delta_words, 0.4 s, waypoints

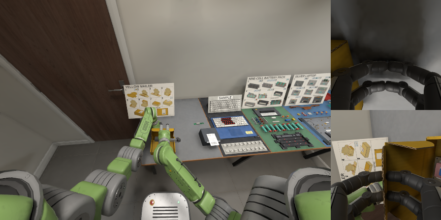R -6 635 387, 0 53 85, -1 85 -53, 0, tips 19 -9 130, 18 7 131, -18 7 131, -18 -9 130. L -49 806 456, 21 98 -4, 1 4 100, 0, tips 18 8 130, 18 -5 130, -18 -7 130, -18 6 130. Base. Camera 813, 0 75 66, 100 0 0

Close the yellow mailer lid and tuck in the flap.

R left 1 up 3 away 1 tipnear 18 open 21t500488500i500513500m500513500r500488500 L left 1 tipaway 0t500499499i500502499m500503499r500497499 B500500500
